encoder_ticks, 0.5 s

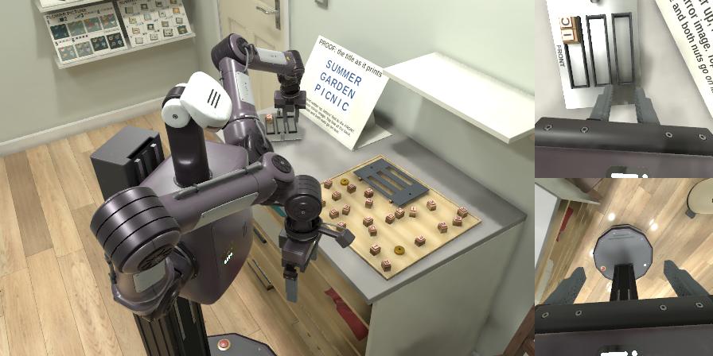R joints 160 21 -114 125 -51 54 -160, 306 -30 229, 0 0 -100, 0 -100 0, 110. L joints 41 139 -94 84 -45 25 -22, -31 775 80, -8 24 -97, 95 30 0, 30. Torso joints 625. Base. Camera 531 -653 1004, -34 71 -62, 92 40 -4
3866,2286,754,3475,1473,2666,233,110,2512,3630,973,3003,1540,2334,1801,30,625,0,0,2048

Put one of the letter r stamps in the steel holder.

3866,2286,755,3475,1473,2666,234,110,2447,3634,1180,3211,1499,2224,1878,30,625,0,0,2048
